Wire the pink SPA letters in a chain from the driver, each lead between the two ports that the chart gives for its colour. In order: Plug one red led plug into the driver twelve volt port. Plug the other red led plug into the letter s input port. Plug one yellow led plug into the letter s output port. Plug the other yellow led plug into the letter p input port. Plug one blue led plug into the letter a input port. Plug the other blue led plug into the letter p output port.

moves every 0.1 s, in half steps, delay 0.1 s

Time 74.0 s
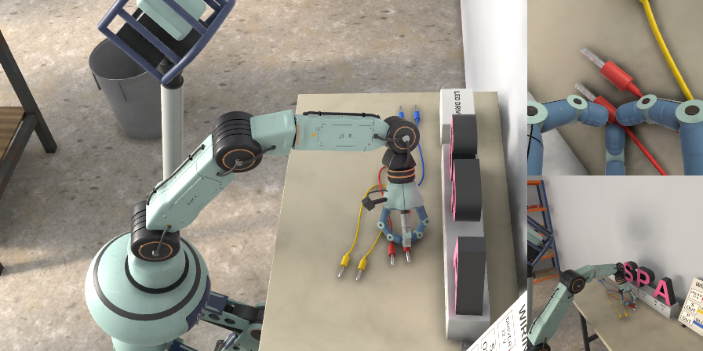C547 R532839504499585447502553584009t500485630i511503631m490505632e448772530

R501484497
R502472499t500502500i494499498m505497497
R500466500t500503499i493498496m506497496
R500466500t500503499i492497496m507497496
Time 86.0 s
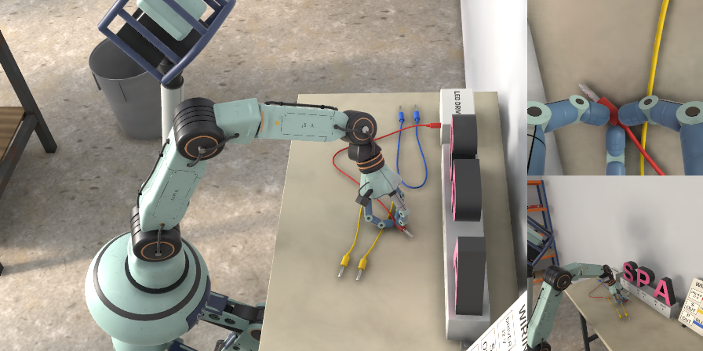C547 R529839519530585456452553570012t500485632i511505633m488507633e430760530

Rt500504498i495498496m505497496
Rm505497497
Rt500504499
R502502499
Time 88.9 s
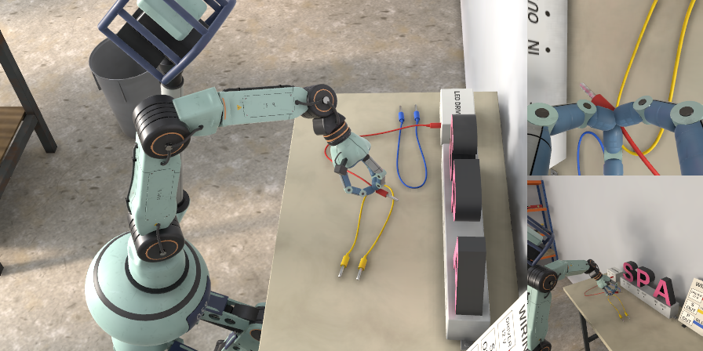C547 R518823535549579463438562548002t500492631i509502632m490503633e410752526

R554518570495452487500t500506496i486495490m514494489
R579526549498462490500t500507495i484494489m516493488
R585526520499478494500t500508494i484494488m517493487
R574524499501490497500
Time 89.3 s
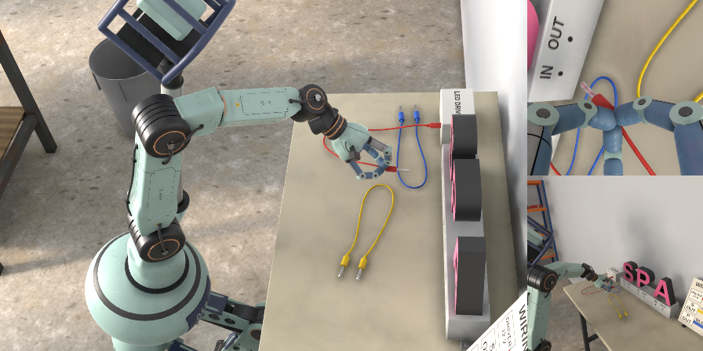C547 R528827551567571479432570521002t500493631i509502632m490503633e413753528

R554518490i483494488
R534512492
R516504496t500505497i487496492m513495491
hold
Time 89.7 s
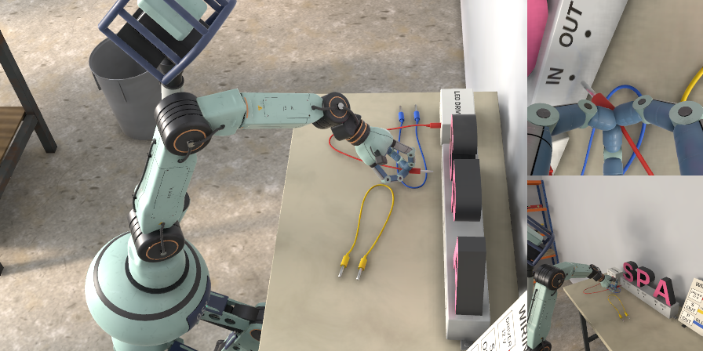C547 R540831551568571483431570518002t500493631i509502633m490503634e422756531

hold
R500500500499498498500t500506496
R504498500499492498500
R511498500499488498500
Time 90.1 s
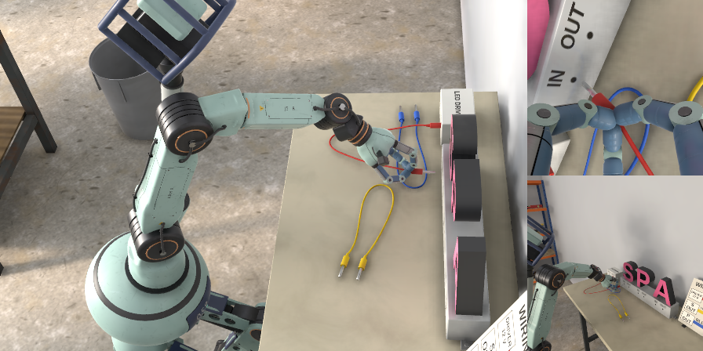C547 R541831551569570483432571518001t500493631i509502633m490503634e423756531

R514498498499492498500
R517500499
R517500499
R516500497
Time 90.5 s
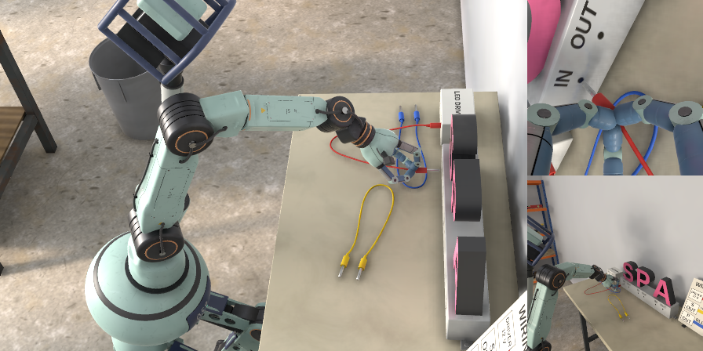C547 R543830551571570487432572513001t500493631i509502633m490503634e424757531

R516500497
R516500497
R517500499
R516500497
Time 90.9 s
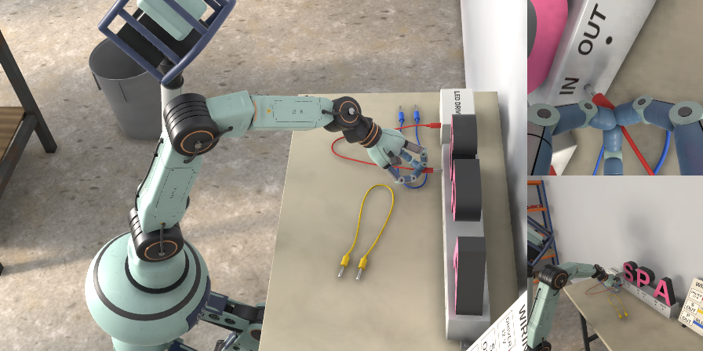C547 R547830550570570487432572514001t500493631i509502633m490503634e426758532

R519500498t500507496i485495490m515494489
R519500498t500508494i484494488m516493487
R521500498t500508494i482493487m517492486
R523502497
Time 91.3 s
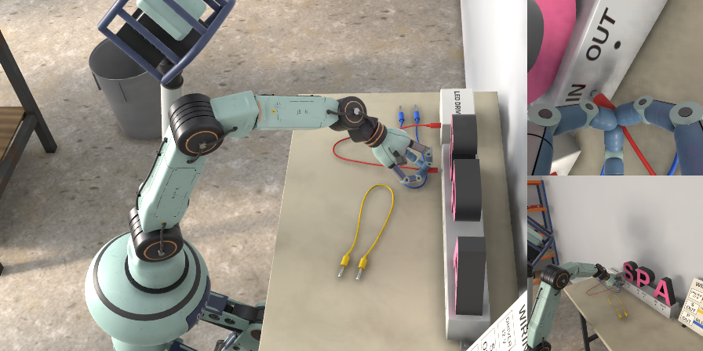C547 R550830550570570487432572514001t500494631i509503633m491504634e429759532

R523504497t500508494
R523504497m517491486
hold
hold
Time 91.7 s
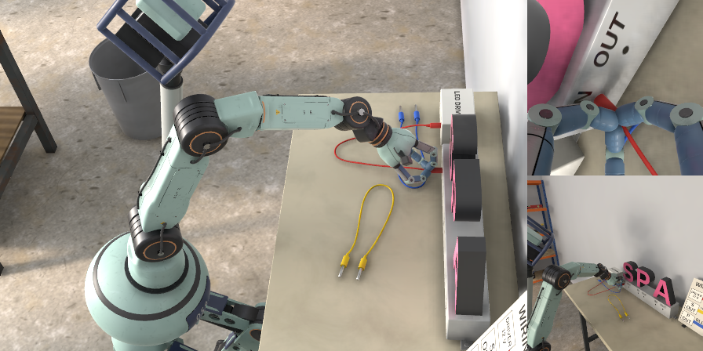C547 R553830550570570487432572513001t500495630i509504634m491505633e431760533

hold
R510506498t500505496i485491487m515491488
R504506498t500497499i494497493m506496494
R499504498t500488502i505503498m495503498
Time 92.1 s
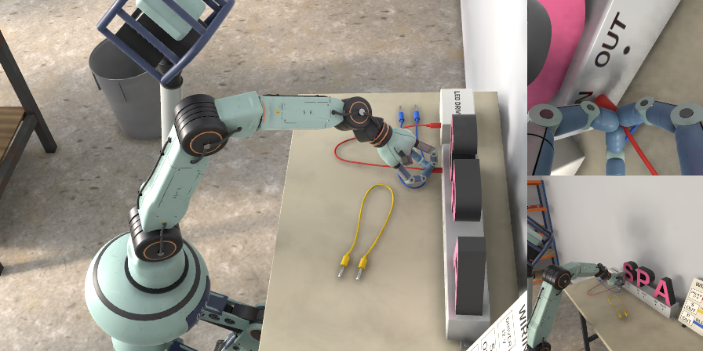C547 R553830550571570487432572513001t500495630i509504634m491505633e431760533

R497504499t500485502i509506499m491506499
Rt500485504i510508501m490507501
R498500501t500491502i506505501
Rt500498501i502502501m498501501
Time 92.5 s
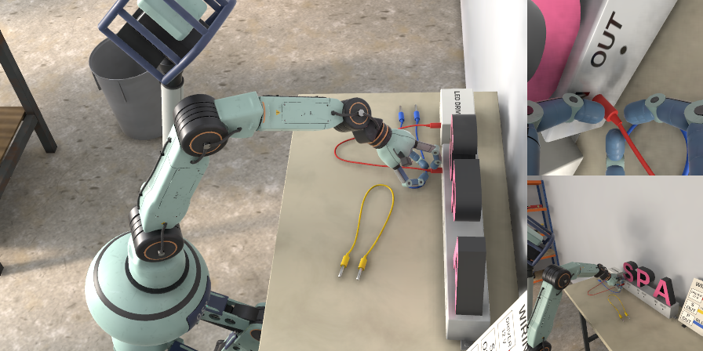C547 R553831550571570487432572514021t500481632i516509632m484509632e430760533

Rt500501500
R498498501
R486488504498502501500
R471474504498506501500
R454458500501514502500
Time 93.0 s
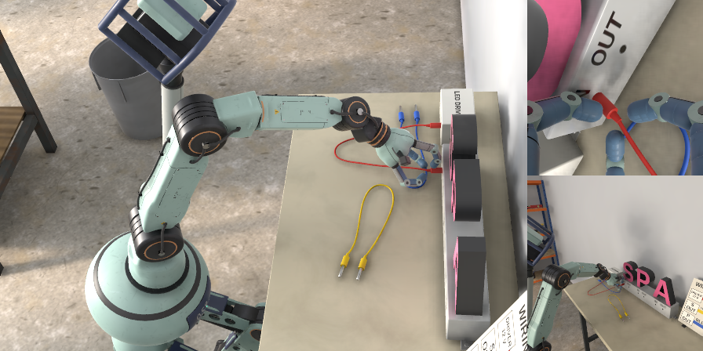C547 R551830550570570486432572514026t500479633i518511633m482510633e429759532

R442452492502526504500
R441464473502542506500
R447480453503558507500
R457494440504564509500
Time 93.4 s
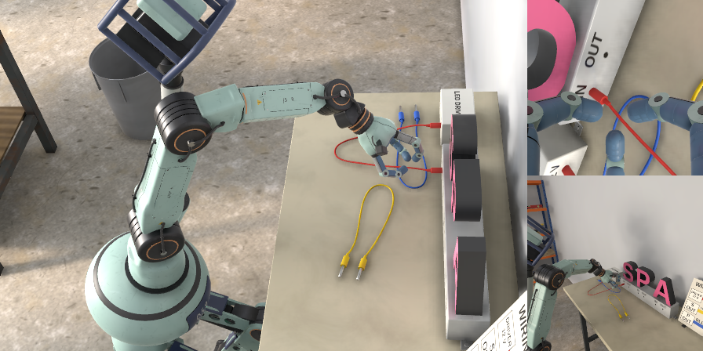C547 R541822549567571477433571524026t500479633i518511633m482510633e421756531

R462500436504566509500
R463502433504566509500
R465504434506566508500
R467506433507566506500
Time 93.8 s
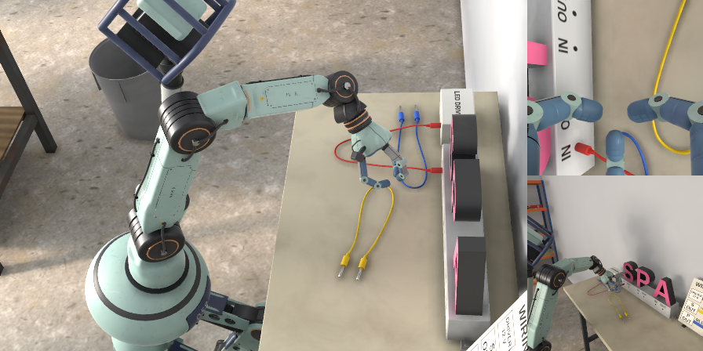C547 R530820533542576451451565558026t500479633i518511633m482510633e424757532

R467504432509568505500
R466504430508566503500
R466506430508566503500
R464508431508566503500
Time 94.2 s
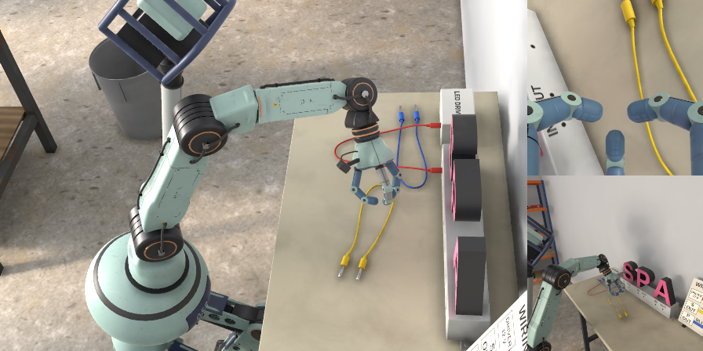C547 R522821519513581442483559579026t500479633i518511633m482510633e430760532

R467512432509562501500
R471524438506552499500
R479530450503538501500
R486530467500522500500
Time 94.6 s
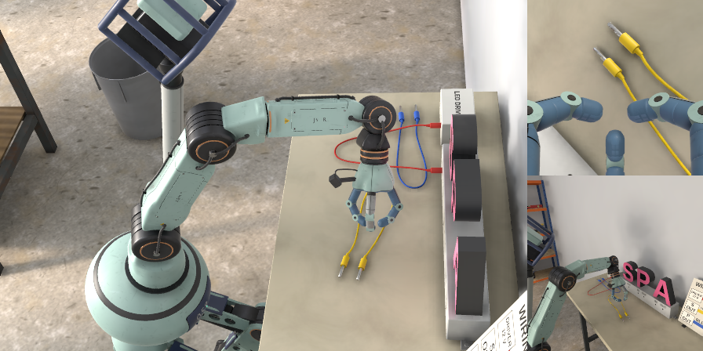C547 R513824504487584448520554582026t500479633i518511633m482510633e436763529

R492524482500510500500
R497514493500504500500
R499504498
R500500500
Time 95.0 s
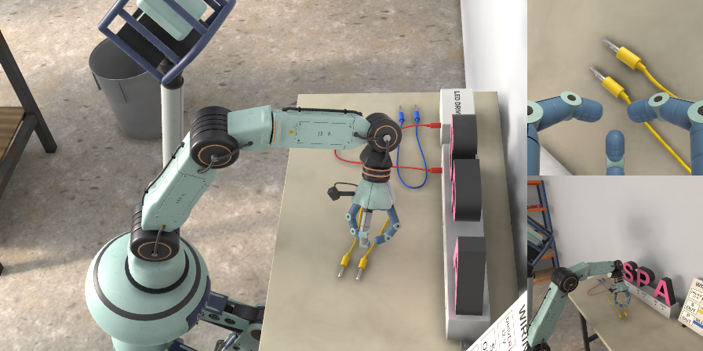C547 R511829500481585450529553579026t500479633i518511633m482510633e437764527

hold
R500502500
R491512495
R485524489
